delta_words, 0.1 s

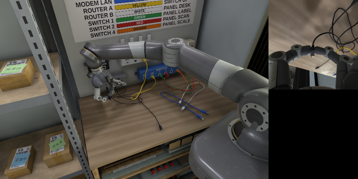R -173 591 738, 18 98 -3, 58 -8 81, 5, tips 0 -16 157, 30 127 155, 0 12 159, -30 126 155. Base. Camera 711, -2 59 81, 100 4 0

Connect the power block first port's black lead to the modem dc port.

R left 4 up 8 away 3 ccw 17 close 5t500519488i500500500m500472479r500500500
